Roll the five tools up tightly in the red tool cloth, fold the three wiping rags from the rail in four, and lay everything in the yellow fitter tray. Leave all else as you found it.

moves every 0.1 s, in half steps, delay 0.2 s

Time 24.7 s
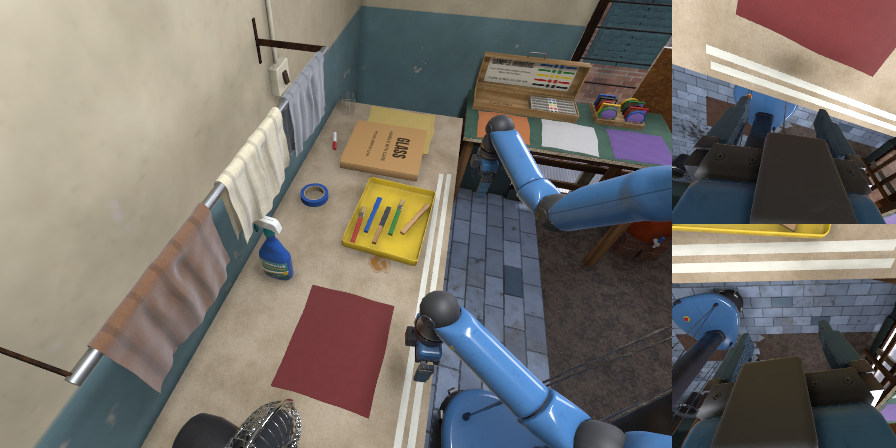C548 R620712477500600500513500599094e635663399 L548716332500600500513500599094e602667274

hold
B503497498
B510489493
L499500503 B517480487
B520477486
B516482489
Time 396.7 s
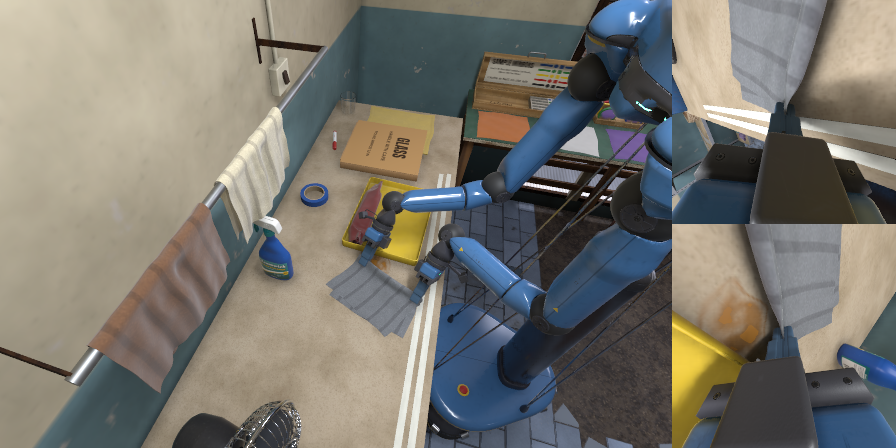C548 R521750424459579454447439441003e624689452 L559750388459578454552562558003e625694348

hold
R500500500 L500500500
R500500500500500500506 L500500500500500500506
R497498499
R497496497500500500513 L500498500500500500513
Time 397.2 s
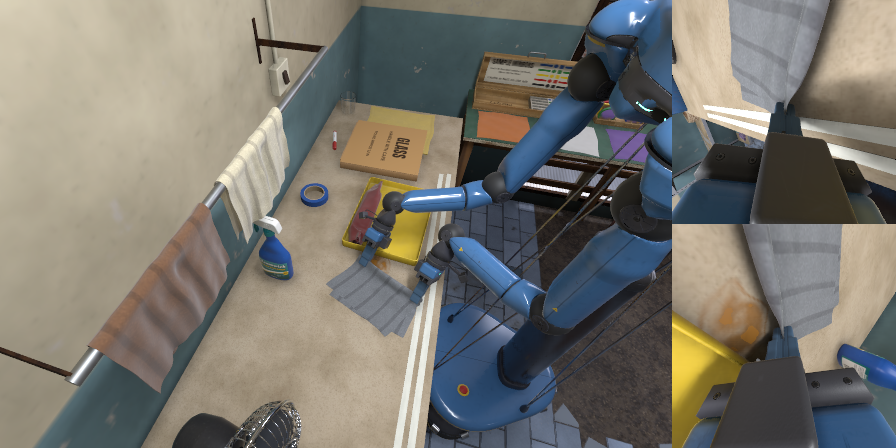C548 R521750423459579455447439441003e624689452 L559750388459579454552562559003e625694348

R497496497 L500498500502502499500
hold
R500498500 L502498499500500500500
R506494506 L506494506
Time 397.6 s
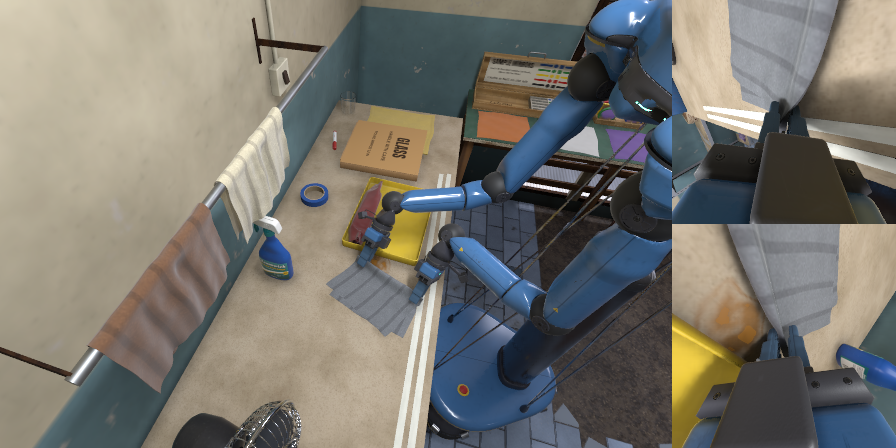C548 R520749423459579455447439441016e623689452 L559750388459579455553561559016e626694348

R513486514501500497500 L514486516503500497500
R520478521505500496504 L521478523507500495504
R523474524508500493500 L521472524508500493500
R517470524511500490505 L515470520509500490505
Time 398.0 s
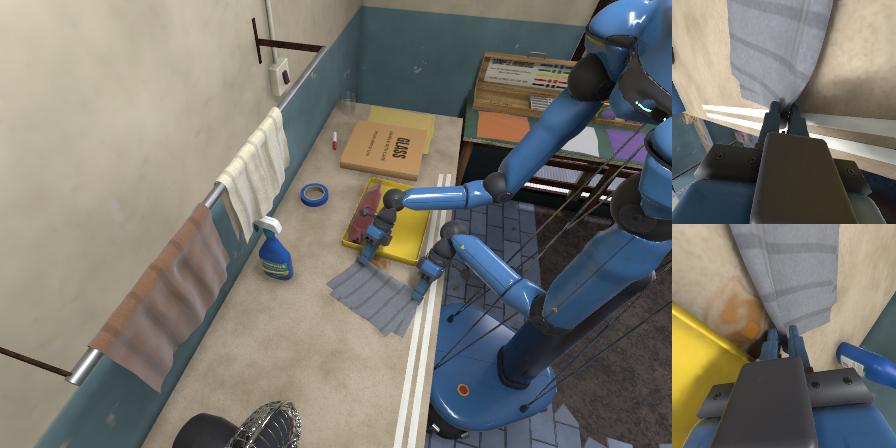C548 R523747426460580456446441440016e626690452 L561747391460581457554559560016e625694348

R505468520514500487500 L505470515512500487500
R493468515517500483500 L496470512517500483500
R485468512521498480500 L491468510523500479500
R483468512524498479500 L488468508524500479500
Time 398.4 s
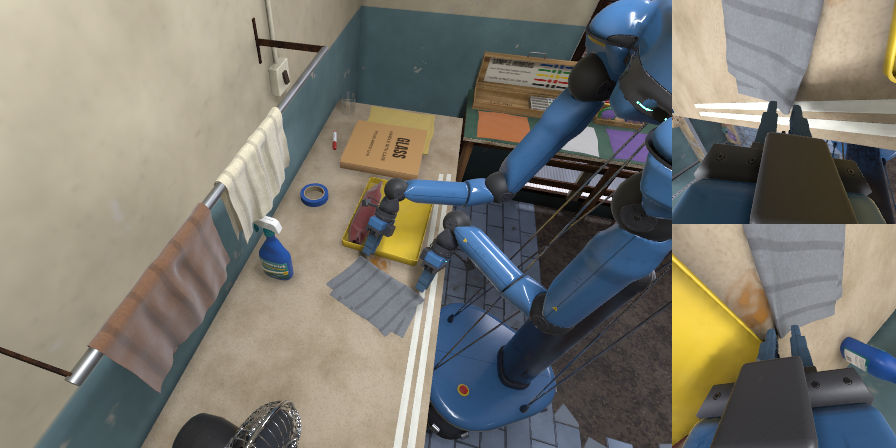C548 R524740430468588465441453435021e623689452 L563740395468588465559547565021e625694349

R483470512524500479500 L488468508523500479500
R485474512519500483503 L490474508519500483503
R490482508514500487500 L492482507512500487500
R495488504509500490500 L495490504508500493500
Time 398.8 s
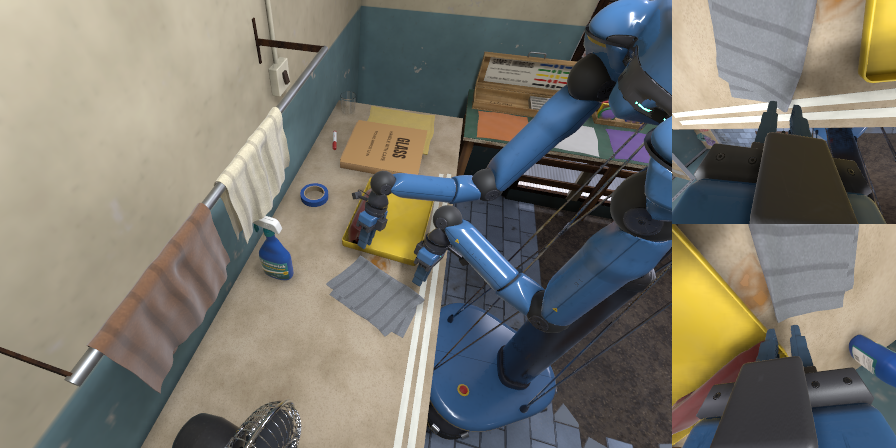C548 R521733433482596480436474428021e611684450 L561733397483597482565525572021e623694350

hold
hold
R500500500
hold
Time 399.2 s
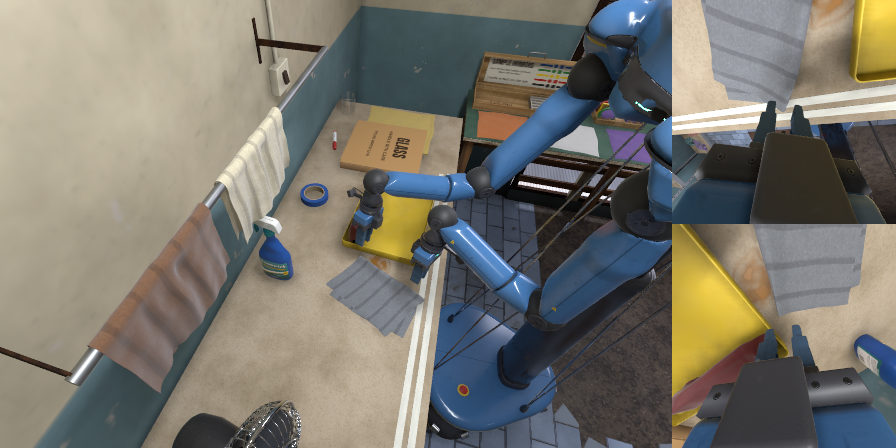C548 R520732433487598484435480427024e607682449 L560732397486598485566520572024e623694351

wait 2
L500498500 B500503500
B500511500
B501523500
B502535499
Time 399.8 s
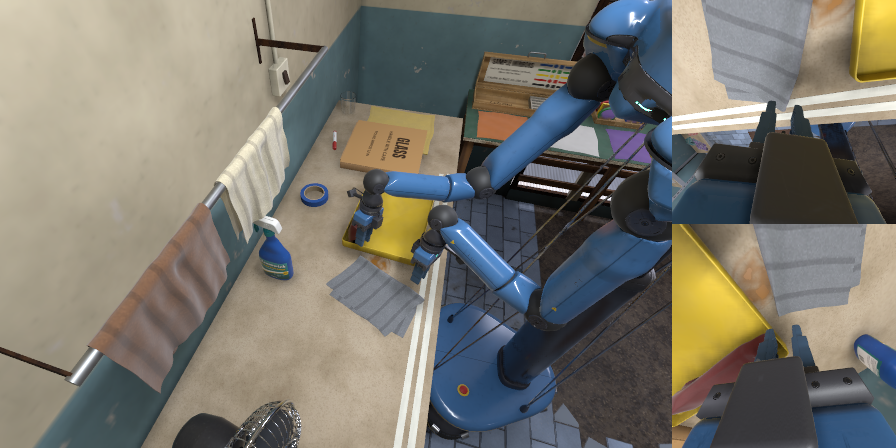C548 R520732433486598484435479427024e607682447 L560732397486598485566521572024e622694349

B502544499
L497502491 B502550500
B502553500
B502553499
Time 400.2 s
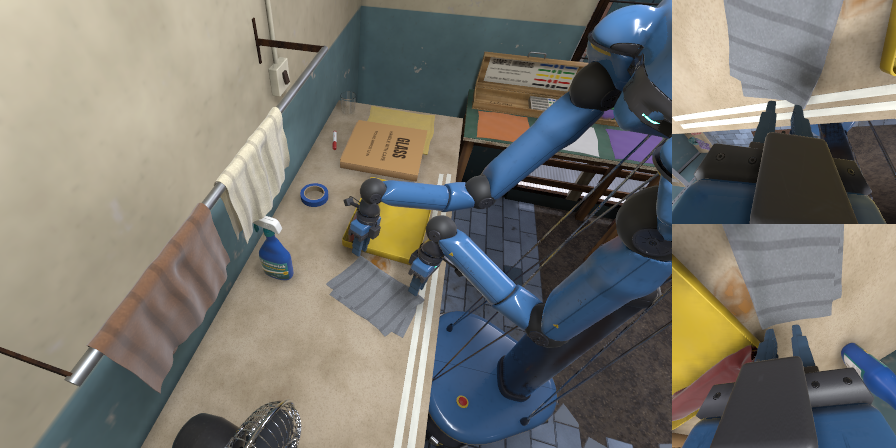C548 R515732417486598484435479427024e601682429 L555732381486598485566521572024e617694332

B502550499
B502544499
B501536499
B501526500
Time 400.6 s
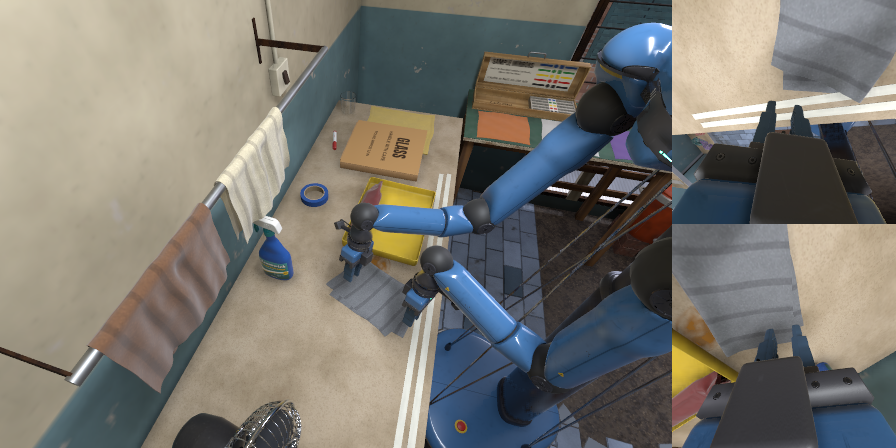C548 R508732395486598485435479427024e595682408 L548732359486598485566520572024e610694310

B501515500
hold
hold
hold
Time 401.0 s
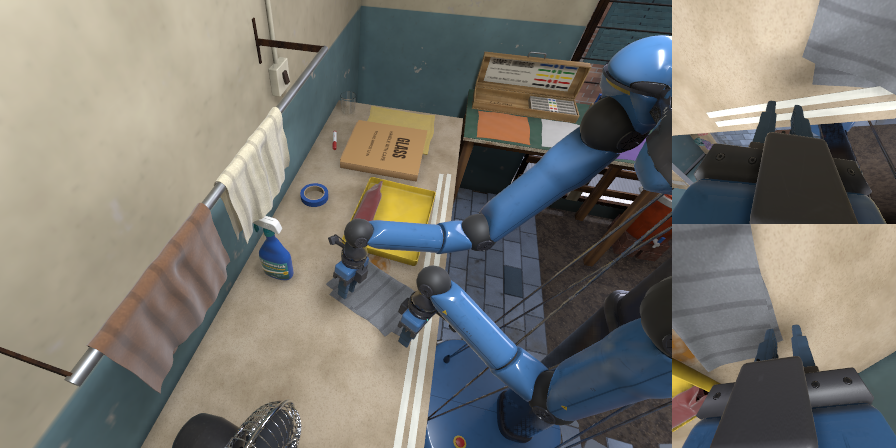C548 R505732385487598485434480427024e593682401 L545732349486598486566520572024e608694303

hold
hold
hold
hold
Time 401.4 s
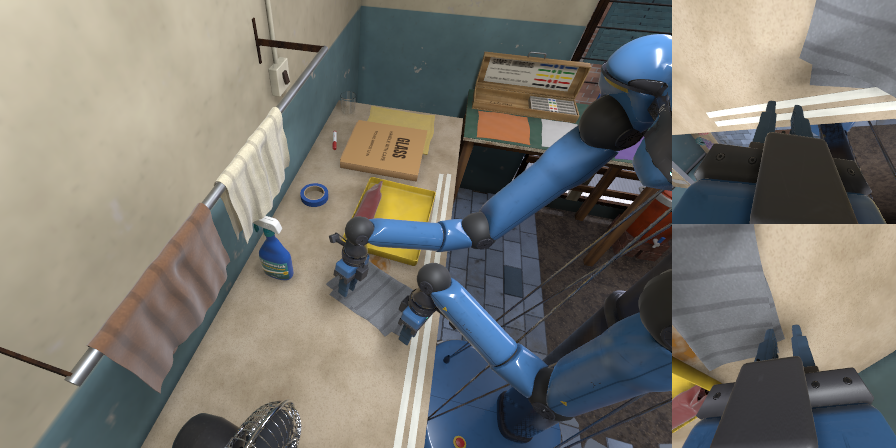C548 R506732387486598484434479427024e593682401 L545732351486598485566521572024e608694303

hold
hold
hold
R494506513503502497500 L493506509503500497500
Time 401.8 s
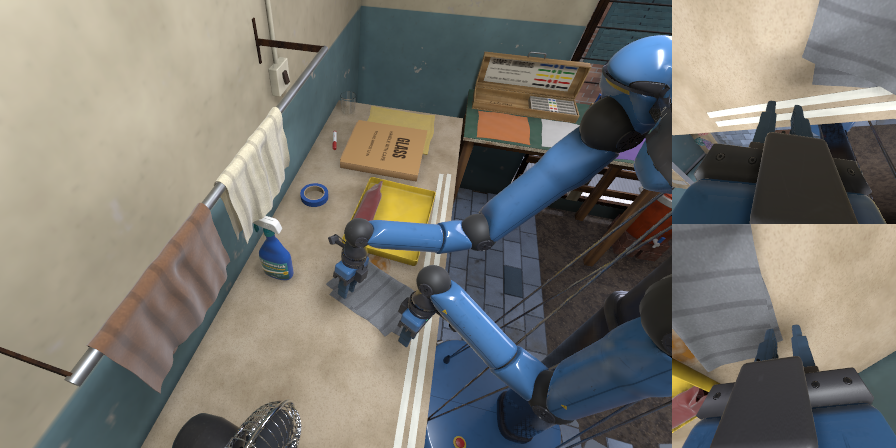C548 R505732386486598484434479427024e593682401 L545732350486598485566521572024e608694303

R485514529506502494503 L483516519506502494500
R474524547511504490500 L475526532509504490500
R468532560515504488500 L470532540512504487497
R470534559513504489500 L468534541512504487500
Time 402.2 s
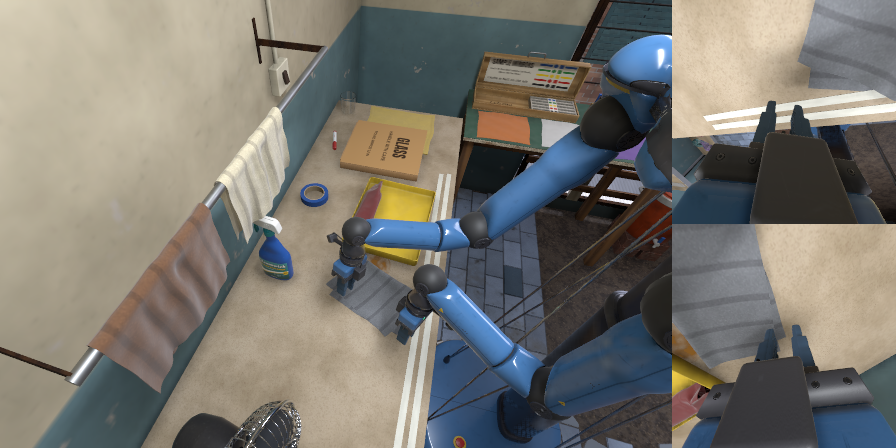C548 R503734391490599488433484428024e587679402 L543734353489599488568516572024e604694306

R476534553511506490500 L473534537511504490500
R482532540508504493500 L483532529508502493500
R486530528505502496500 L490530520507502495500
R491524518506502498500 L492526513506502498500
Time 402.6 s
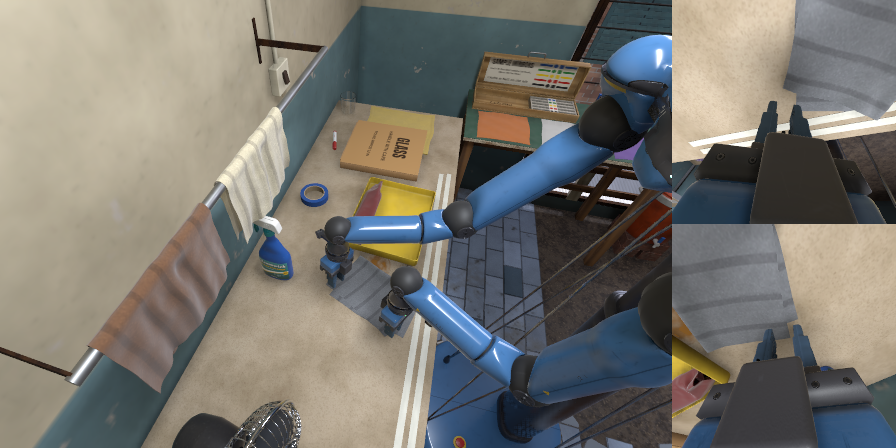C548 R497742403498600497429497429027e576670405 L536742362498600497570504571021e597692312

R496518512504502499500 L494520508504502499500
R498510507 L498508505
R499502503
hold
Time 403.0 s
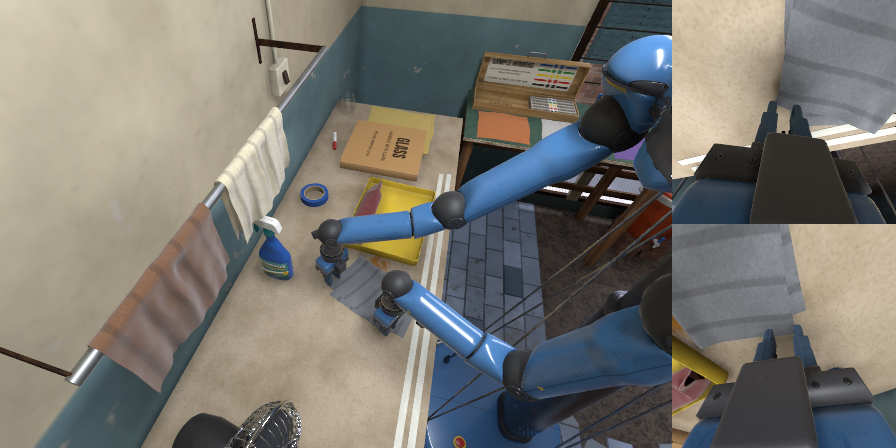C548 R495747407500600500429500430027e571665406 L535748364500600500571500570021e596692313

L500500500
hold
hold
hold
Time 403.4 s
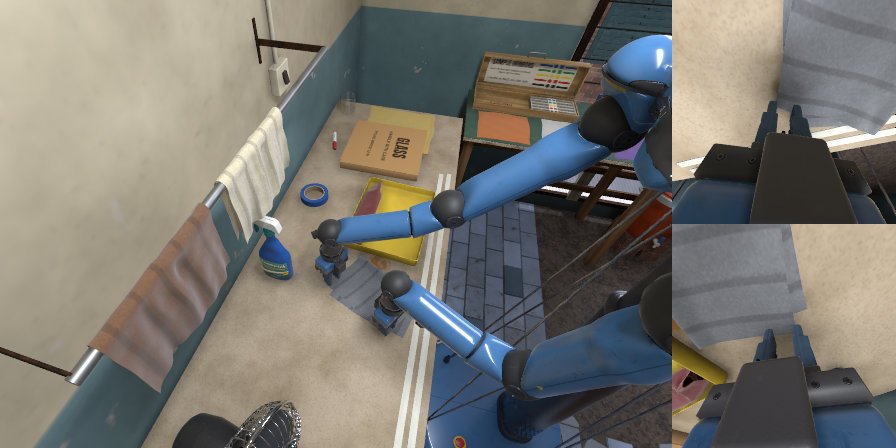C548 R495748407500600500428500430027e571665406 L535748365500600500571500570021e596692313

R499500498
hold
hold
R502498499
hold
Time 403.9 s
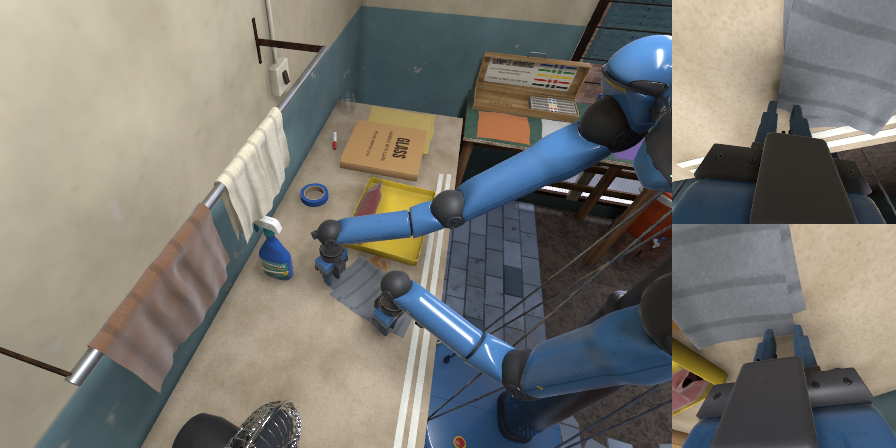C548 R495748407500600500428500430027e571665406 L535748365500600500571500570021e596692313

R500502500 L503502501501500497503
R500506500 L503506501503500497500
R500510500 L501510502506500494504
R500514500 L503514503509500490500
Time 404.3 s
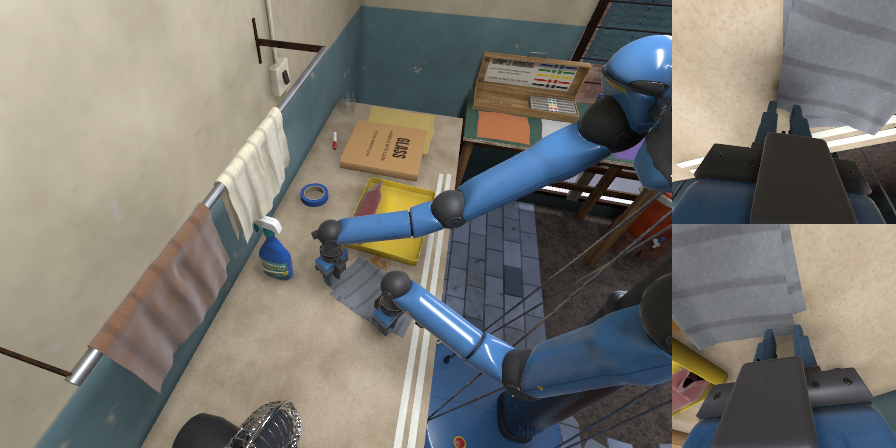C548 R495748407500600500429500430027e571665406 L535748365501600501571499570021e596692313

R500514500 L504514505509500490504
R500512500 L503512503508500493500
R500508500 L503508501505502496500
hold
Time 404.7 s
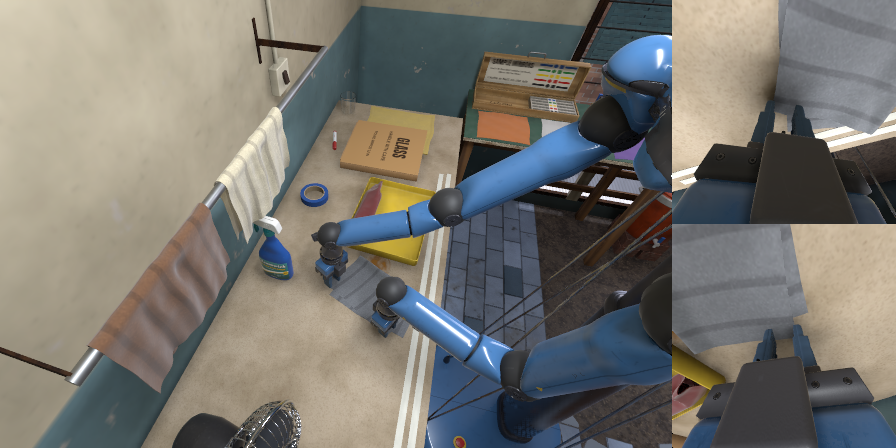C548 R495751407500600500429500430027e569662406 L535751366507599507571490570027e594692313

hold
L500498500
hold
hold
hold
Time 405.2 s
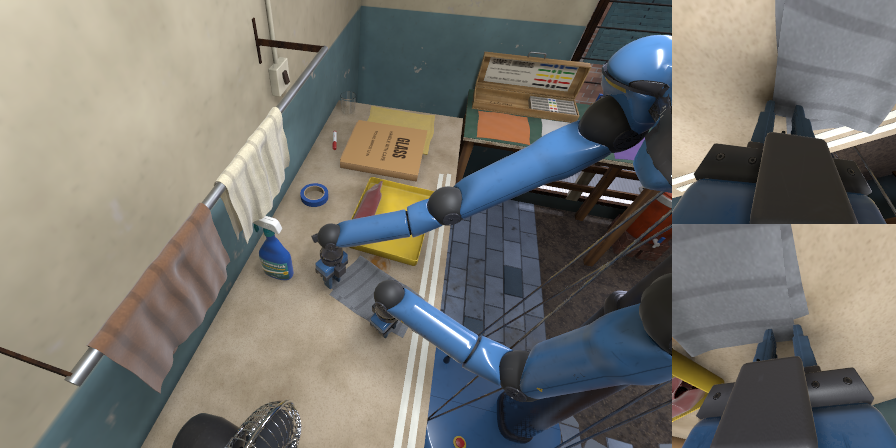C548 R495752407500600500429500430027e569662406 L536752366509599508572488569027e594692313

L500500500
hold
L500502500
hold
L499500496
L495500493
L493502492
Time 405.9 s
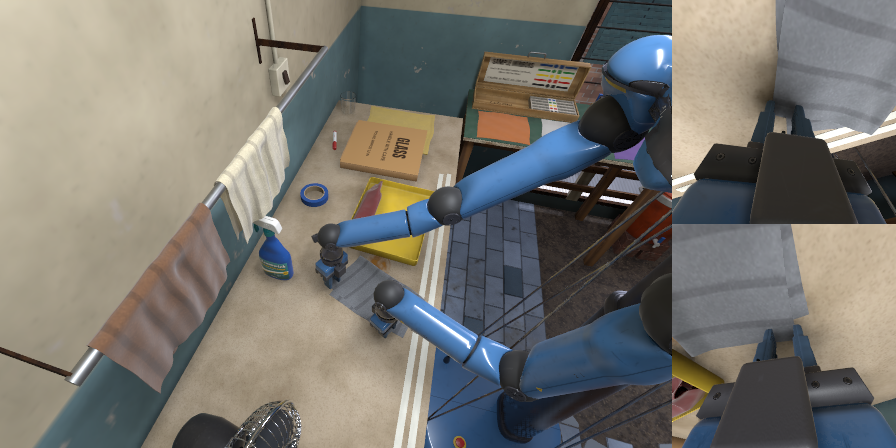C548 R495752407500600500429500430027e569662406 L535752366508599508572488569027e594692313

L494504494
L494504494
L493504492
L493504492
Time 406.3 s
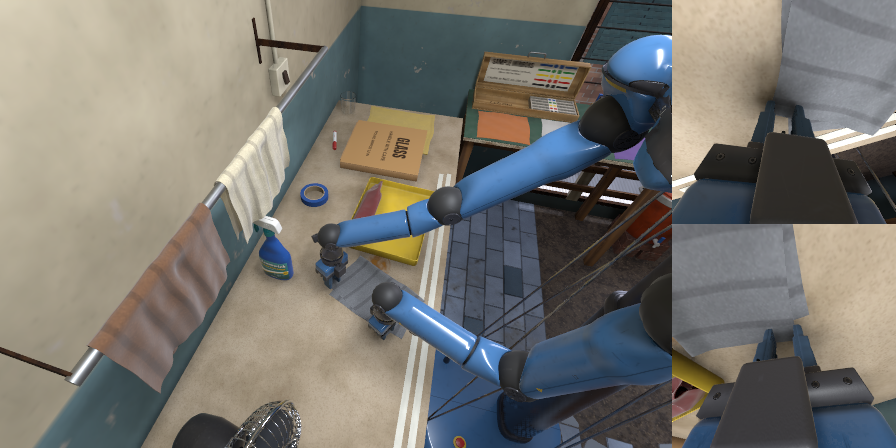C548 R495752407500600500428500430027e569662406 L534752364508599508572488569027e594692312

L493504492
hold
hold
hold
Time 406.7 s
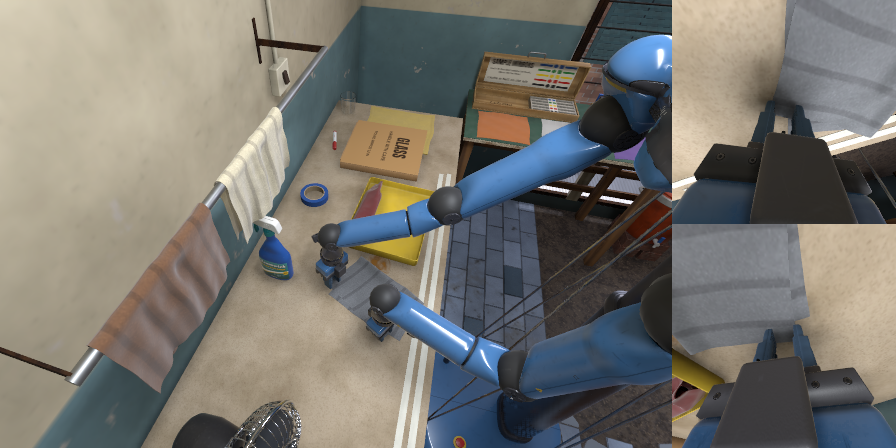C548 R495752407500600500428500430027e569662406 L532752363508599508572488569027e593692312

R498502501500502500500 L501504497498498501500
R497502503 L501504497495498504496
R497502503 L499504498495500504500
R499504503 L499502498495500504500
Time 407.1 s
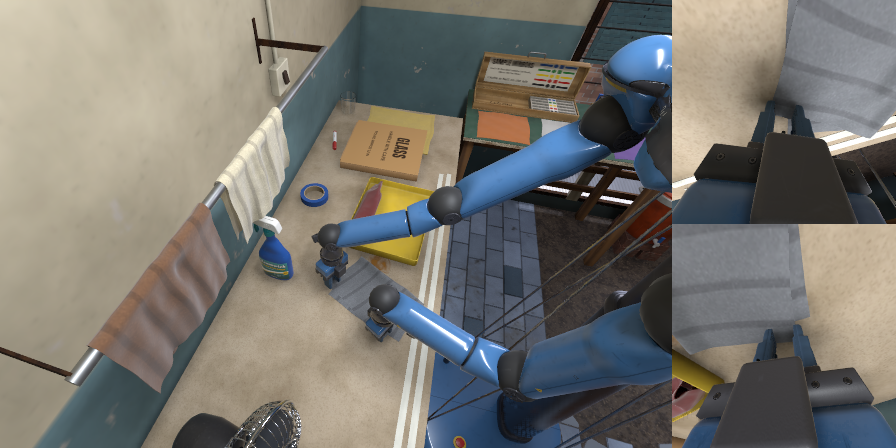C548 R495752407500600500428500431027e568661406 L532752363507599507571490570027e593692312

hold
hold
L502502499
hold
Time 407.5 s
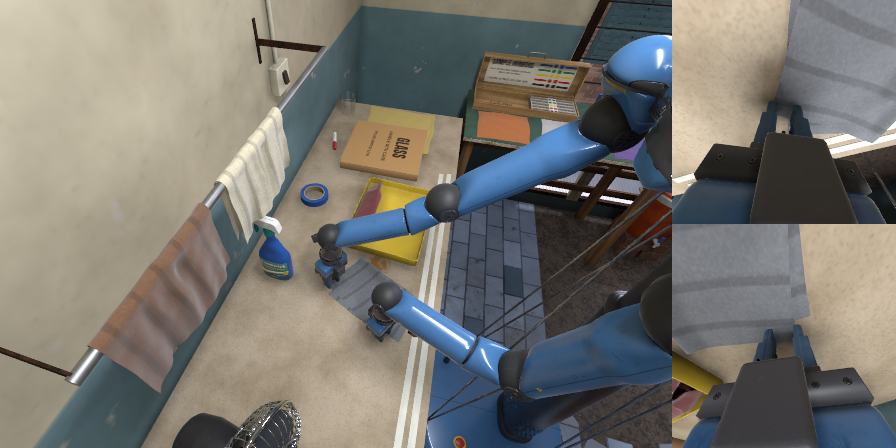C548 R494752408500600500428500431027e567660406 L532752362505600505571493570023e594692313

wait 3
R500504500
R500506500
R500508500
R500508500500500500495 L500504500500500500496
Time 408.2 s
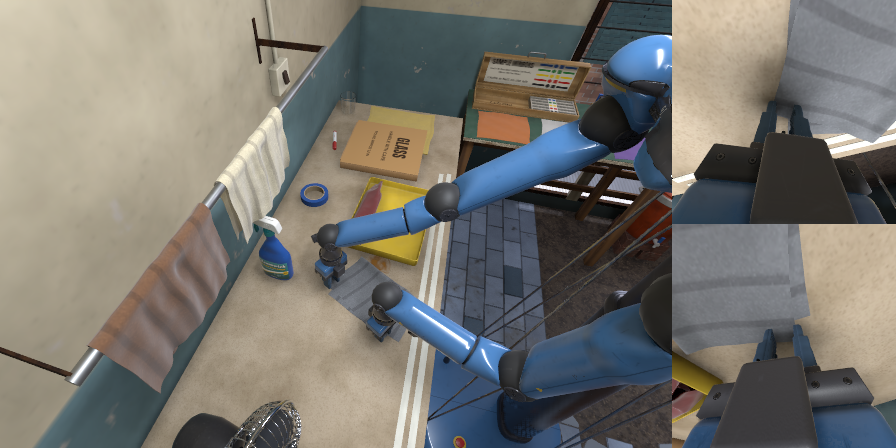C548 R494753408500600500428500431027e566658406 L532752362505600505571493570023e594692313

R503506501
R503506501
hold
hold
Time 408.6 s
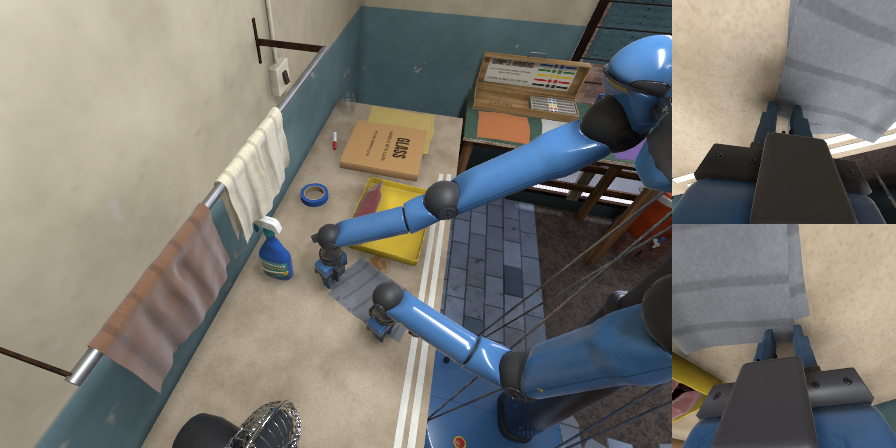C548 R494753408500600500428499431027e566658406 L532752362505600505571494570022e594692312

R503508501
R503508501502500499496 L500504500499500498496
R505508502 L501504502
R506506504500500500494 L503504503500500500496
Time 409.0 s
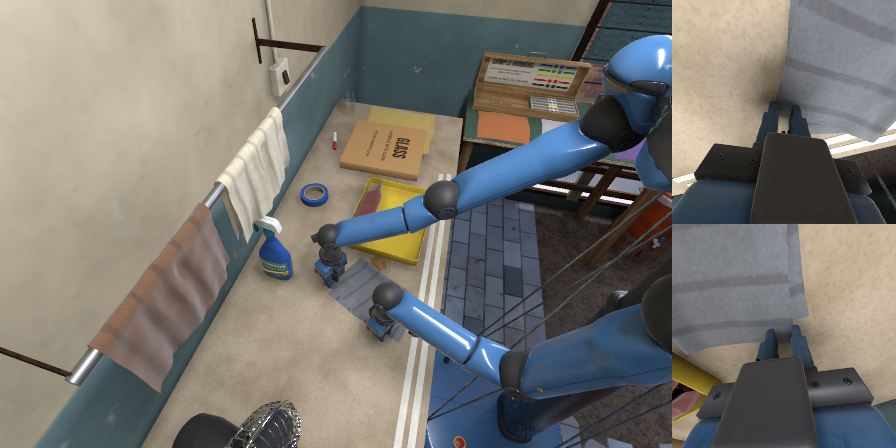C548 R494753408500600500428500431019e565657406 L532753362505600504571494570016e594692313

R508508506 L504504505
R508508506499500498496 L504504505500500500497
R508508506 L503504503
R508506506502500499497 L503504503499500498497
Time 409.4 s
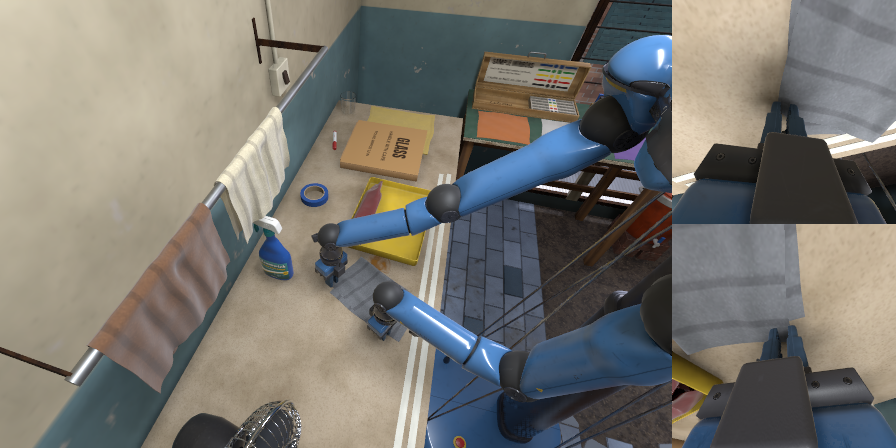C548 R495753408499600500428499431010e567660406 L533753363504600504571494570008e594692313

R508508506 L503504503
R506508506500500500495 L503504503
R506508506499500498500 L503504503
R508508506 L503504503
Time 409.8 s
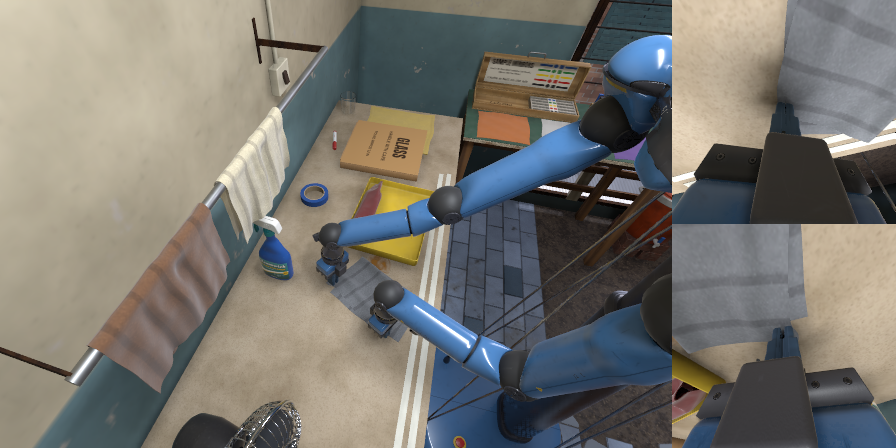C548 R496753409499600500428499431000e569663407 L534753364505600504571494570000e594692313

R508508506 L503506503
L503504503
R506510504
L503506501
